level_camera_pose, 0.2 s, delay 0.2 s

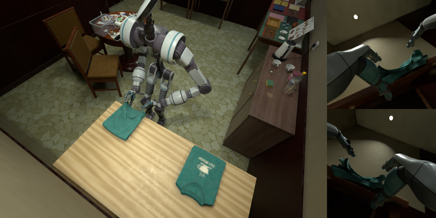R -284 1196 879, -24 18 -95, -4 -98 -18, 119, tips 22 -14 152, 30 129 154, 5 130 154. L -123 1198 791, -70 17 -70, 12 99 11, 119, tips 21 14 151, 30 -124 155, 5 -130 155. Base. Camera 2012, 4 83 56, 100 -5 0
R429799470476518405496402482119t500500500i500500500m500500500 L469799448430517430512599511119t500500500i500500500m500500500 B500500500

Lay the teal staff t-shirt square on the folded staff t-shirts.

R427799466t500500501m500499500 L467799444430517430512599512119t500500501i500495498m500501500
